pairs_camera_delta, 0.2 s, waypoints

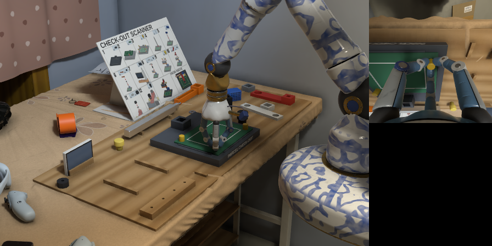R 94 63 1696, 1 91 42, -90 19 -39, 10, tips 0 -11 145, 11 7 145, -13 8 146. Base. Camera 829, -1 -91 -42

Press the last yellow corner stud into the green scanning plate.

position x=+0 y=+5 z=+3 grip=+12 thumb thumb_x=+0 thumb_y=+25 thumb_z=-17 index index_x=-31 index_y=-19 index_z=-26 middle middle_x=+32 middle_y=-19 middle_z=-26
